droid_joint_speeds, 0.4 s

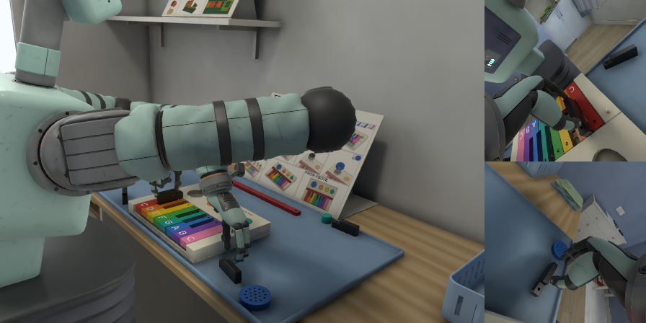R joints 103 60 -97 137 141 -130 -115, 341 -228 66, 0 0 -100, -16 -99 0, 35, tips 13 15 104, 17 63 105, 3 63 105. L joints 78 41 -61 104 161 -132 -46, 376 92 70, 0 5 -100, 100 3 0, 30, tips 12 -9 104, 13 -65 105, 5 -38 53. Torso joints 164. Base. Camera -96 -758 474, 61 72 -32, 77 -64 4

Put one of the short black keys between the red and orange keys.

[0.00, 0.00, 0.00, 0.00, 0.00, 0.00, 0.00, 0.57, 0.000, 0.000, 0.000, 0.000, 0.000, 0.000, 0.000, 0.000, 0.000, -0.04, -0.02, 0.00, -0.02, -0.04, 0.00, -0.02, 0.82, 0.000, 0.000, 0.000, 0.000, 0.000, 0.000, 0.000, 0.000, 0.000, 0.000, 0.000, 0.000, 0.000]
